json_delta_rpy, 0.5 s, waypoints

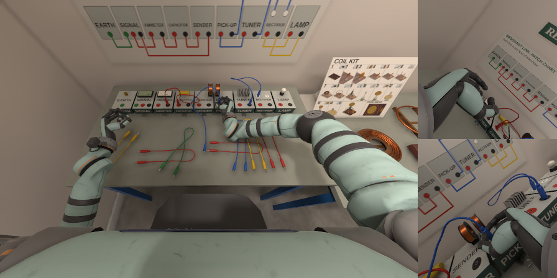R 629 -45 72, 70 71 -11, 71 -70 0, 0, tips 15 30 89, 16 46 91, 5 38 52. L 434 292 199, 76 -65 0, -65 -76 0, 11, tips 15 -23 90, 14 -57 91, 5 -37 62. Base. Head 0 55. Camera 105 1 577, 50 0 -86, 0 -100 0

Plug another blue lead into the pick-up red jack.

{"right": {"position": {"x": 0.1, "y": -1.5, "z": -5.1}, "rotation": {"roll": -3.1, "pitch": 2.6, "yaw": -0.1}, "thumb": {"thumb_x": 3.1, "thumb_y": 18.3, "thumb_z": -10.2}, "index": {"index_x": 3.8, "index_y": -18.7, "index_z": -14.1}, "middle": {"middle_x": 0.0, "middle_y": 0.0, "middle_z": -0.1}}, "left": {"position": {"x": -0.1, "y": 0.0, "z": -0.1}, "thumb": {"thumb_x": -0.1, "thumb_y": -0.1, "thumb_z": 0.0}, "index": {"index_x": -0.5, "index_y": -0.6, "index_z": -0.2}, "middle": {"middle_x": 0.0, "middle_y": -0.1, "middle_z": -0.7}}, "base": {"forward": 0.1, "left": 0.1, "turn_left": 0.0}, "head": {"pan": 0.0, "tilt": -0.1}}
